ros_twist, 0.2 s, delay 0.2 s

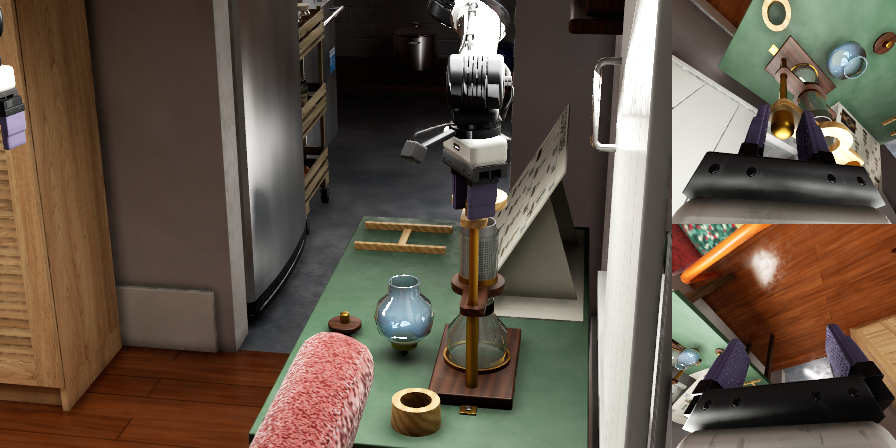R 537 12 379, 0 0 -100, 0 -100 0, 94. L 354 711 304, 0 0 -100, -70 -72 0, 35. Base. Camera 1733 1199 845, -83 -42 -36, -44 90 -3

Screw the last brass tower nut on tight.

right_twist: {linear: {x: 0.000, y: 0.000, z: 0.000}, angular: {x: 0.00, y: 0.00, z: 0.00}}
right_gripper: {position: 0.094}
left_twist: {linear: {x: -0.004, y: -0.001, z: 0.000}, angular: {x: 0.00, y: 0.00, z: 1.97}}
left_gripper: {position: 0.035}
cmd_vel: {linear: {x: 0.000, y: 0.000}, angular: {z: 0.00}}
